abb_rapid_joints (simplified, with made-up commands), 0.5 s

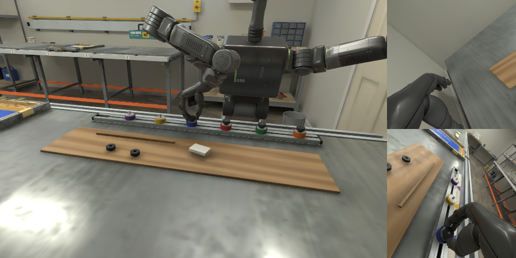R joints 133 26 -119 104 -75 107 -11, 471 -199 45, 0 0 -100, -19 -98 0, 15, tips 6 31 123, 24 60 125, 7 62 125, -10 42 57, -22 41 51. L joints 137 60 -71 85 87 -105 24, 503 383 333, 0 0 -100, -100 0 0, 96, tips 15 12 123, 21 -106 124, 4 -106 125, -13 -107 122, -28 -104 102. Torso joints 133. Base. Camera 1186 -51 337, -89 -17 -42, -20 98 2
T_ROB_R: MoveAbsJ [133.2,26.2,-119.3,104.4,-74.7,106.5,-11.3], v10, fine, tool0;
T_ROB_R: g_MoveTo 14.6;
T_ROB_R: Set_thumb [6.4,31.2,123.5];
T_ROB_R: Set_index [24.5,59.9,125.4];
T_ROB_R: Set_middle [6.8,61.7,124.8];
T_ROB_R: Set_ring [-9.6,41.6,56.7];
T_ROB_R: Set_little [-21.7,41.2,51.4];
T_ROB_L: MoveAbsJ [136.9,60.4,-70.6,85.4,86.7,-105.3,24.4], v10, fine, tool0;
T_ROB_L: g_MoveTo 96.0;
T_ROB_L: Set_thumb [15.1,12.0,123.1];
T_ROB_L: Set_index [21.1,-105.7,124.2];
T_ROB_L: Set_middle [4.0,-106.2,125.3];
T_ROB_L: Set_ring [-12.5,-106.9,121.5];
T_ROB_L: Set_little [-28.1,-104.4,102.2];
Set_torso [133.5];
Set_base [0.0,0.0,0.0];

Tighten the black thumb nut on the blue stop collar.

T_ROB_R: MoveAbsJ [133.5,27.0,-118.9,106.7,-77.7,105.8,-15.6], v20, fine, tool0;
T_ROB_R: g_MoveTo 22.7;
T_ROB_R: Set_thumb [6.9,25.7,123.6];
T_ROB_R: Set_index [24.8,65.6,125.3];
T_ROB_R: Set_middle [6.9,67.3,125.1];
T_ROB_R: Set_ring [-9.6,40.5,57.8];
T_ROB_R: Set_little [-21.7,40.1,52.4];
Set_base [0.2,0.0,0.0];
